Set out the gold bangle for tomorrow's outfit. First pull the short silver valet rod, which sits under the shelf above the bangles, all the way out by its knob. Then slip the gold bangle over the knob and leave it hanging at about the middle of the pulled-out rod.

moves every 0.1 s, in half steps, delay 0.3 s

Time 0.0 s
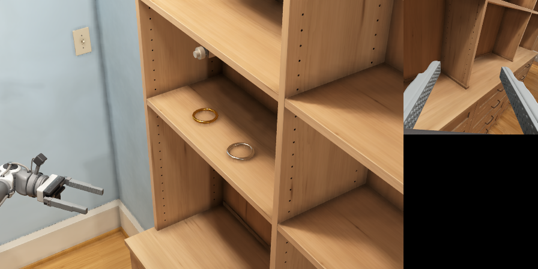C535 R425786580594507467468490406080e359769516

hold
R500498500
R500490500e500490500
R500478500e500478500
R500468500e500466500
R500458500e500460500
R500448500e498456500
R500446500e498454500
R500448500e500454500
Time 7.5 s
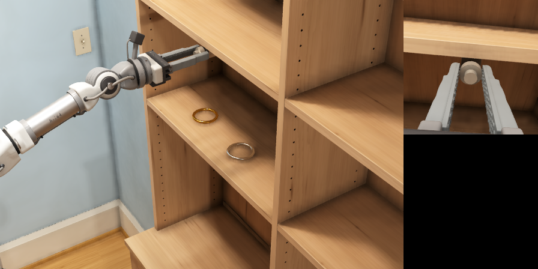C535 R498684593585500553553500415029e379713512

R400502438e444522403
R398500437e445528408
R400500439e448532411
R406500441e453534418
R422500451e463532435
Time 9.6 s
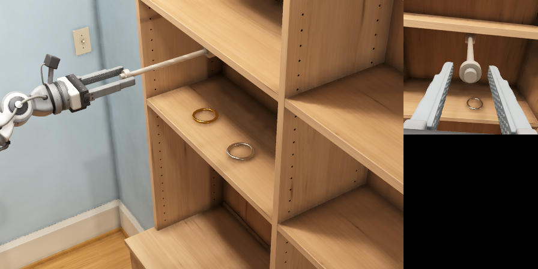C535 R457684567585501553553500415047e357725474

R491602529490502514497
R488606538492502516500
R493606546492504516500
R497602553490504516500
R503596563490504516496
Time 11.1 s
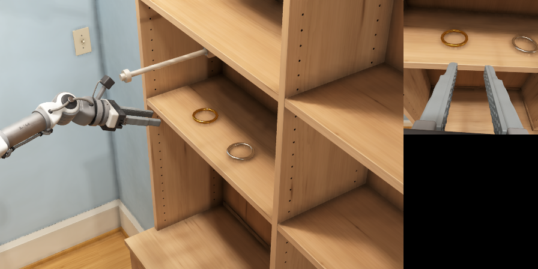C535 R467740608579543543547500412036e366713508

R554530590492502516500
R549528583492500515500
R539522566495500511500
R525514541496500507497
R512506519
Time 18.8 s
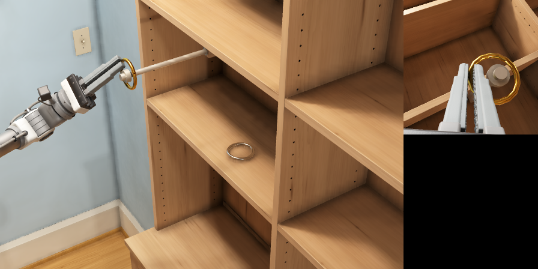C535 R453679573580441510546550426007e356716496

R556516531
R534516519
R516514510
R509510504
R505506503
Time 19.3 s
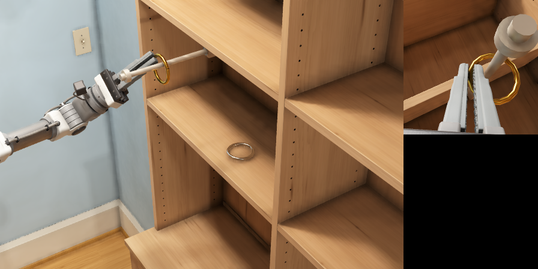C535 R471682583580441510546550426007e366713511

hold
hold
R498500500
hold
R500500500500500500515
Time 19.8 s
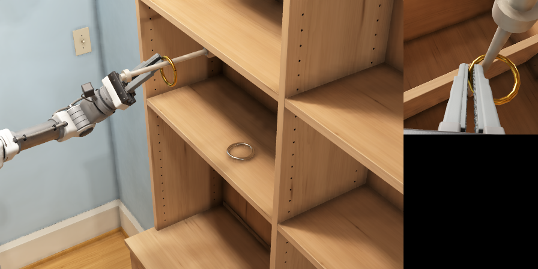C535 R474684585580441510546550426007e368713514

R500500500
hold
hold
R495506497
R484516496
R468528488500500502510
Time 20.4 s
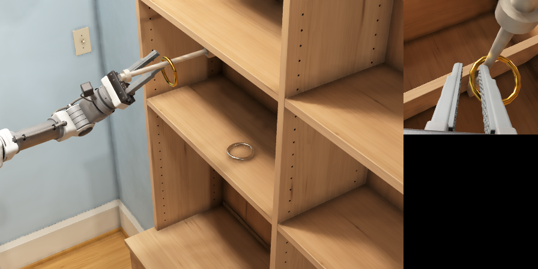C535 R473684585580441510546549426022e368713514

R453536482499496506500
R441546471495492511523
R437554457492490516500
R441550456489488518515
R456542462490490516500e456526421
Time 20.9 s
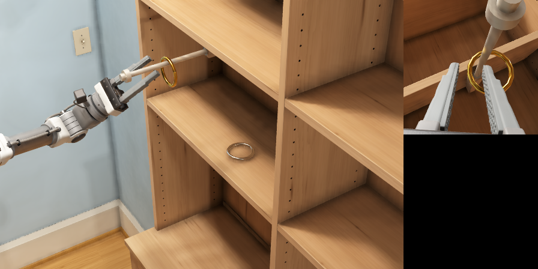C535 R468689583581442511546550426031e364713509

R473528477493494511500e474520446
R488514491
hold
hold
hold
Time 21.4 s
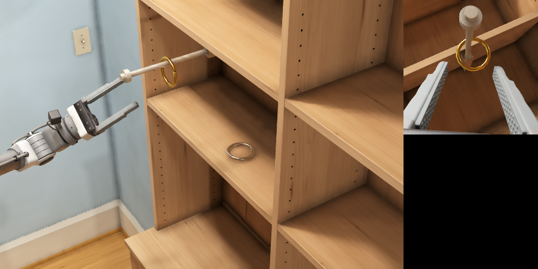C535 R455700574586454522546550426061e353718490

hold
hold
hold
hold
hold
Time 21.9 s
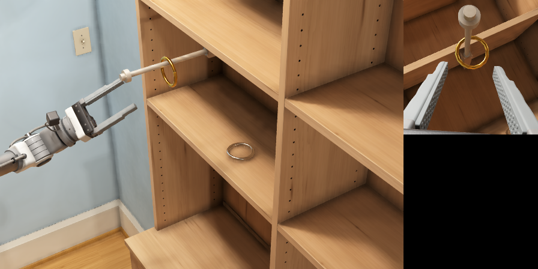C535 R455700574586454522546550426061e352719490

hold
hold
hold
hold
hold
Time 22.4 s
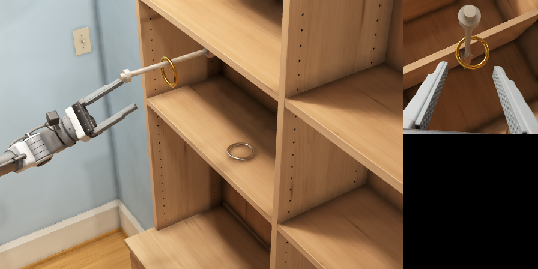C535 R455700574586454522546550426061e352719490

hold
hold
hold
hold
hold
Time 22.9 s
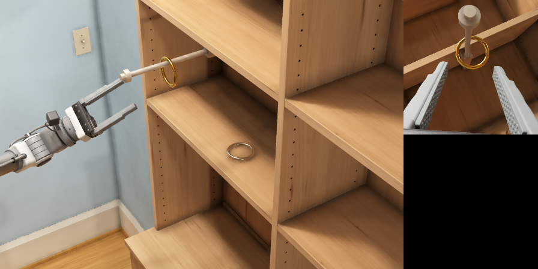C535 R455700574586454522546550426061e352719490

done
